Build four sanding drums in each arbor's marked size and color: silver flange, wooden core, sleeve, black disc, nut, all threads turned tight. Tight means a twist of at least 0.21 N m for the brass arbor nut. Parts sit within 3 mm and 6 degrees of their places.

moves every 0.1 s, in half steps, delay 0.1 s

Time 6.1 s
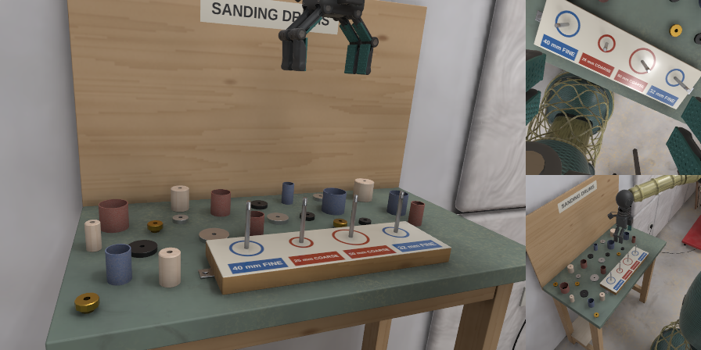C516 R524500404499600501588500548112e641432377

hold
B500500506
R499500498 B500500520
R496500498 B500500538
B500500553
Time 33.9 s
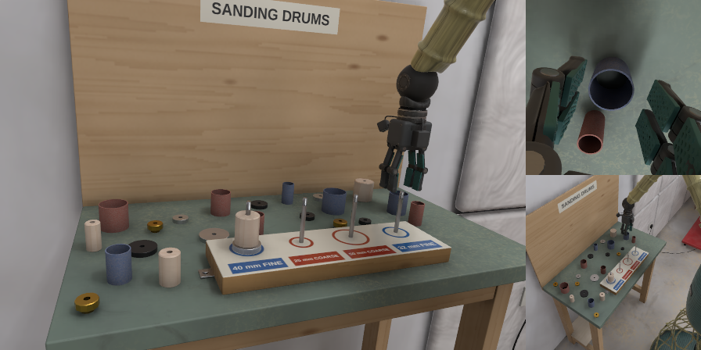C516 R585560468499600500594500533059e608405402

hold
hold
R502510499
R499522498
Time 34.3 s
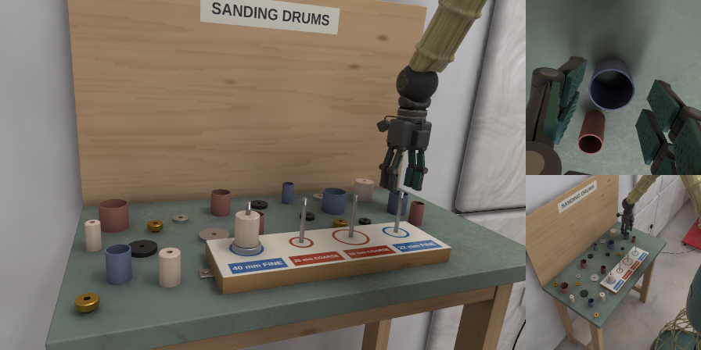C516 R585560468499600501594500533059e605405402

R496532498
R498534497
R499528498
R499520498
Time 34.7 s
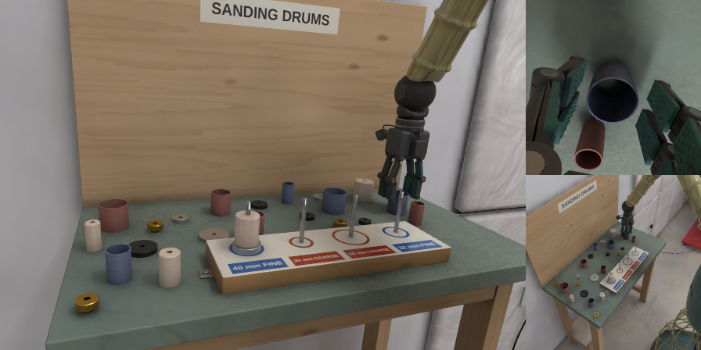C516 R585567468500600500594500533059e604408405

R499508498
hold
hold
hold
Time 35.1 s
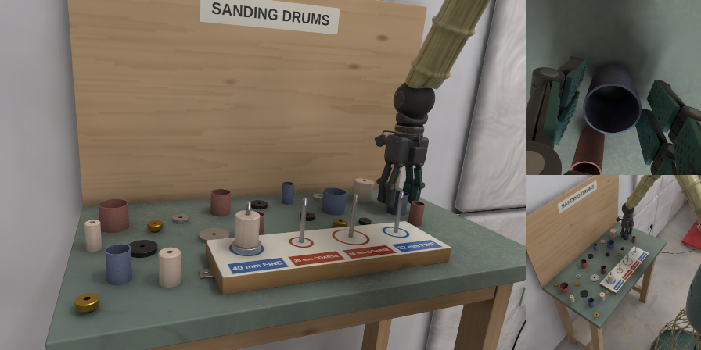C516 R585569468499600500594500533059e604410407

R500500500500500500480
hold
R499498498
hold
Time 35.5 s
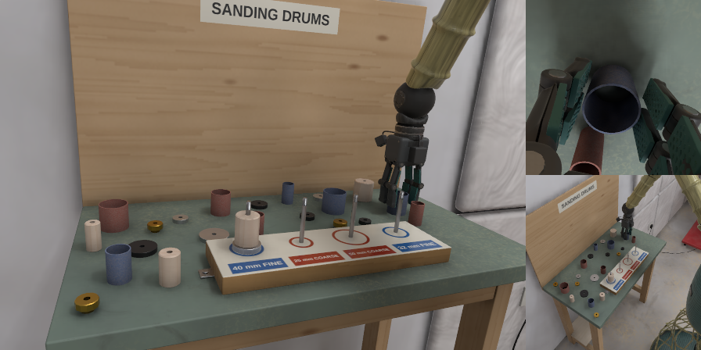C516 R585569468499600500594500533042e604410407

R499496498
R498484497500500500495
R490468493
R464458474
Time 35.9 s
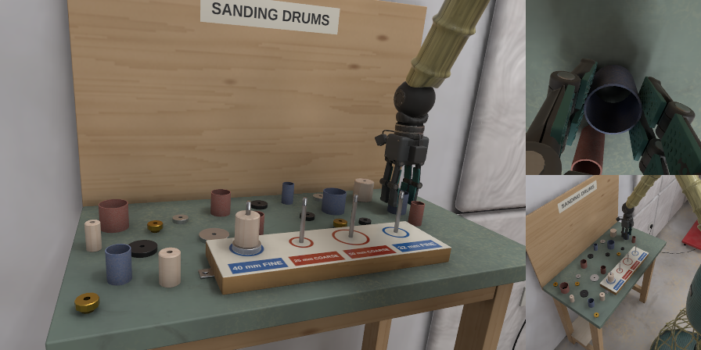C516 R584567467499600500594501533042e604408405

R439456453
R421462443
R416470440
R416476440
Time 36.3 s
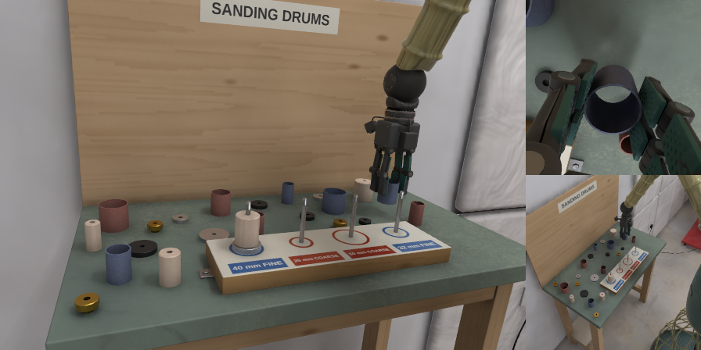C516 R571559457500600501594500533041e592399396

R416478440
R415476438
R414476437
R415476438
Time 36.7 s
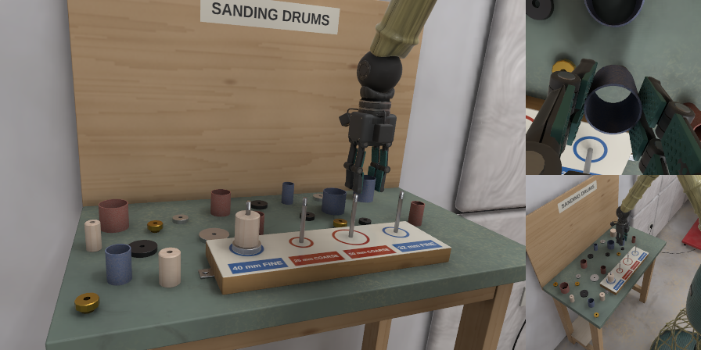C516 R552554444500600501594500533041e579393387

R416476440
R416476440
R415476438
R415476438
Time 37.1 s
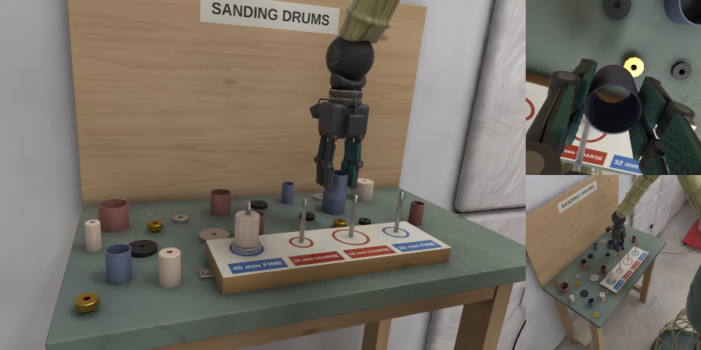C516 R534549431500600501594500533041e567389376

R416476440
R416478440
R414478439
R414476439
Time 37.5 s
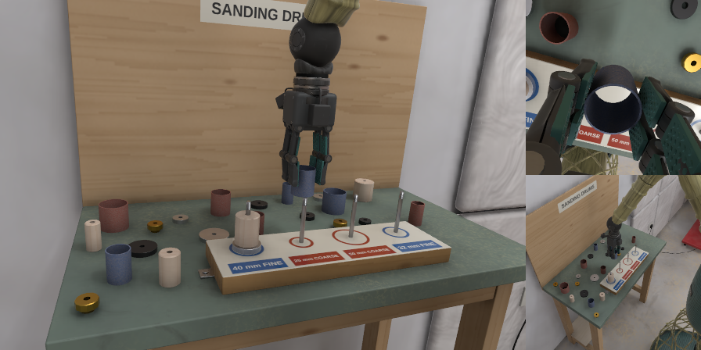C516 R516544417500600501594500533041e555386364

R416476440
R425478445
R439484458
R457488472
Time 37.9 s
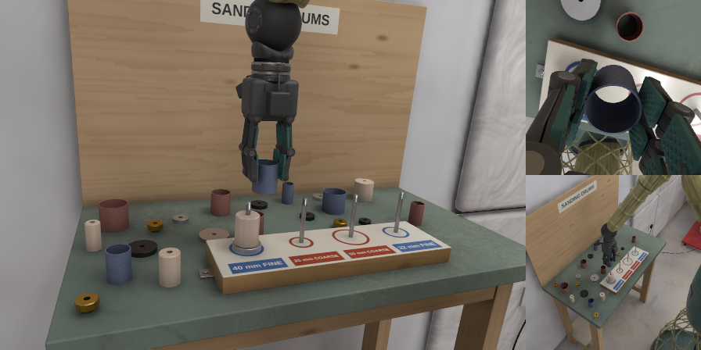C516 R500540406500600501594500533041e549385355

R474492482
R489496491
hold
hold
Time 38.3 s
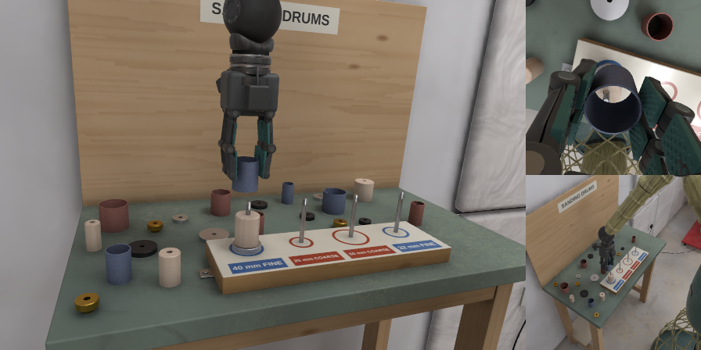C516 R494538401499600500594501533041e546385351

hold
R505502486
R508506474
R509518469
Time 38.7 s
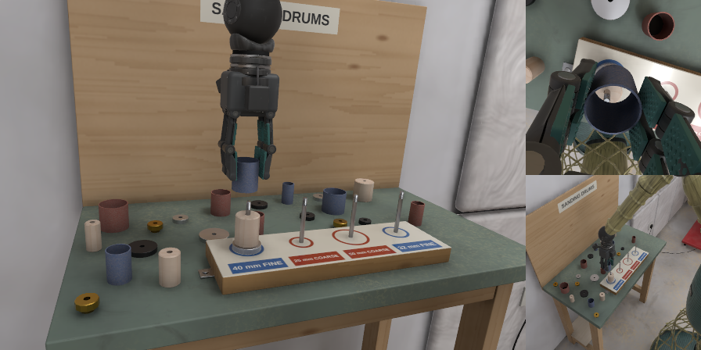C516 R494539400499600500594501533041e546384350

R508534474
R505538486
R502530496
R502520499
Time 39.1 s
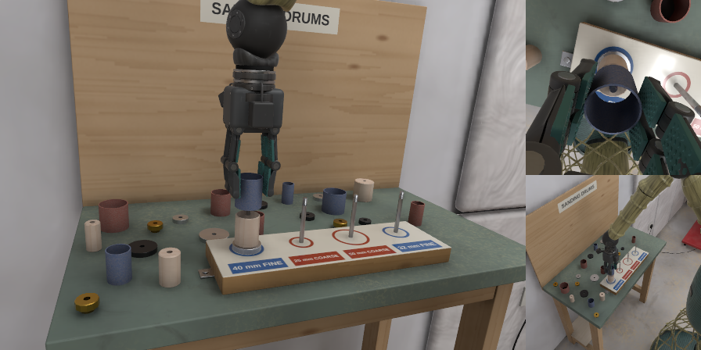C516 R495544395499600500594501533041e543386350

R502516499
R500526500
R500540500
R500550500
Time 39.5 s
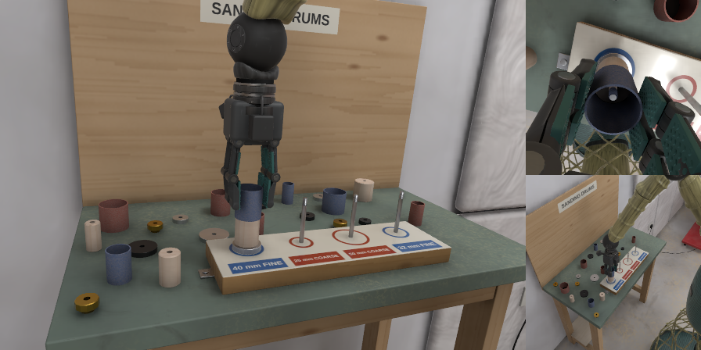C516 R496550395499600500594501533041e539390354

R498548501
R499534498
R500520500
hold
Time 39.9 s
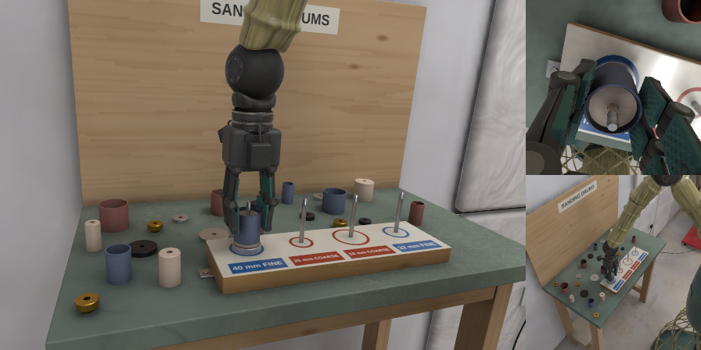C516 R495559395499600500594501533041e535395358

R500502500
hold
hold
R499500498500500500514
hold
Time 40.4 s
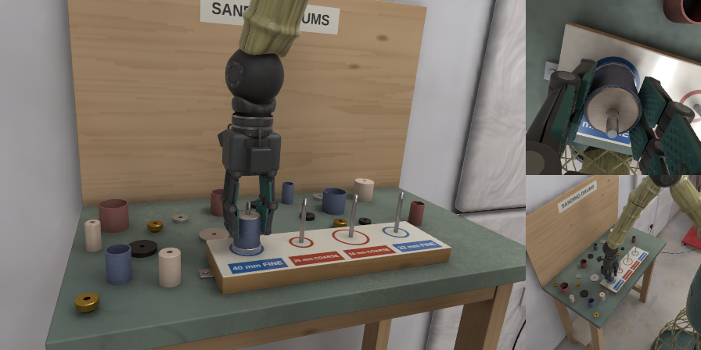C516 R495560395499600500594501533041e535395358

hold
hold
hold
hold
R502484499
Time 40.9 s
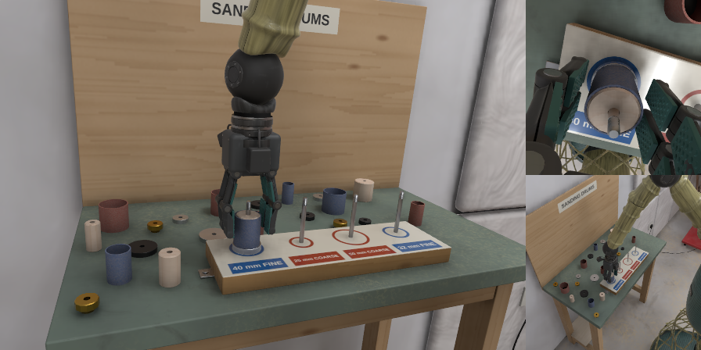C516 R495560395499600500594501533056e535395358

R502466503
R503446520
R503440542e539472499
R505462571e533492528
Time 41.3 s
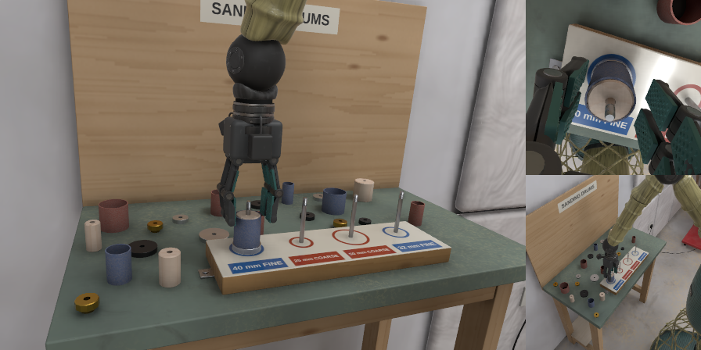C516 R496551398499600500594501533056e541390356

R507494594e519516553
R508512606e513530565
R506514607e513534565
R510510605e510536562
